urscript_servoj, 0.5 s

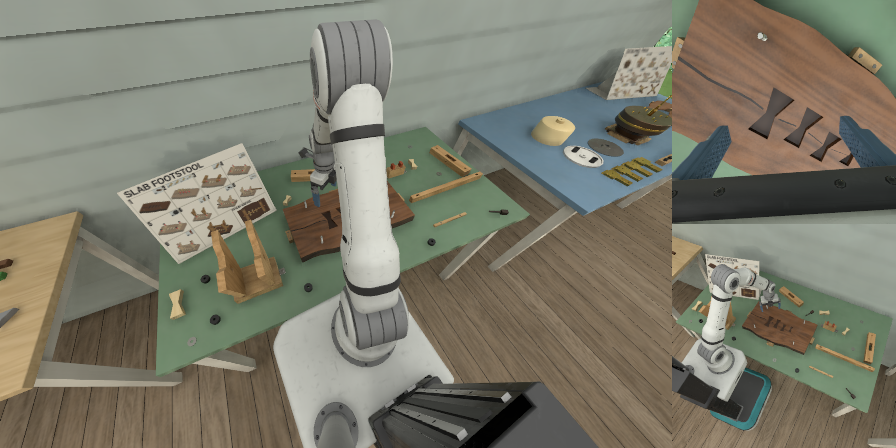R joints 14 30 113 0 37 -47, 531 -121 159, 0 0 -100, 55 -84 0, 110. Torso joints 535. Base. Camera -11 117 777, 52 -27 -81, -46 -89 0
servoj([0.2485, 0.5207, 1.9683, -0.0080, 0.6542, -0.8236])
rq_move(0)
set_torso([0.535])
set_base([0.000, 0.000, 0.0000])

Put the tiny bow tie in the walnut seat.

servoj([0.0724, 0.7659, 1.6627, -0.0056, 0.7089, -0.7926])
rq_move(93)
